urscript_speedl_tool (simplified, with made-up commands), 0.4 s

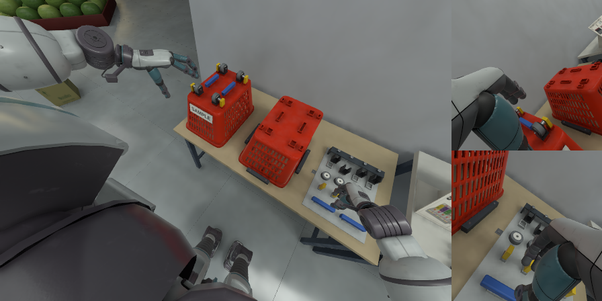R 497 698 138, 0 100 0, 58 1 82, 36, tips 22 30 153, 30 86 155, 6 86 154. L -178 390 518, 40 91 14, -85 42 -32, 119, tips 21 14 152, 30 -130 154, 6 -130 154. Base. Camera 810, 0 87 49, 100 0 0

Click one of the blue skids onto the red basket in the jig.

right: speedl(in_tool([0.009, -0.020, 0.074, 0.00, 0.00, 0.05]), a=5)
right: rq_move(179)
right: set_thumb([0.000, 0.000, 0.000])
right: set_index([0.000, 0.000, 0.000])
right: set_middle([0.000, 0.000, 0.000])
left: speedl(in_tool([-0.001, 0.002, 0.005, 0.01, 0.00, 0.00]), a=5)
left: rq_move(0)
left: set_thumb([0.000, 0.000, 0.000])
left: set_index([0.000, 0.000, 0.000])
left: set_middle([0.000, 0.000, 0.000])
set_base([0.000, 0.000, 0.000])
